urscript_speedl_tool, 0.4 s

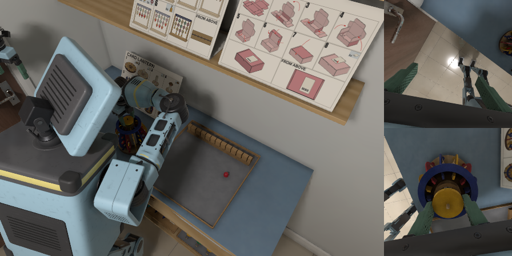R -315 964 875, 0 100 0, 59 0 81, 54. L -747 694 889, -1 100 0, 97 1 -26, 110. Base. Camera 1157, 0 76 65, 100 0 0

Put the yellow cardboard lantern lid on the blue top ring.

speedl(in_tool([0.006, -0.001, 0.030, 0.00, 0.00, 0.00]), a=5) # right
rq_move(135) # right
speedl(in_tool([0.000, 0.000, 0.000, 0.00, 0.00, 0.00]), a=5) # left
rq_move(0) # left
set_base([0.000, 0.000, 0.000])
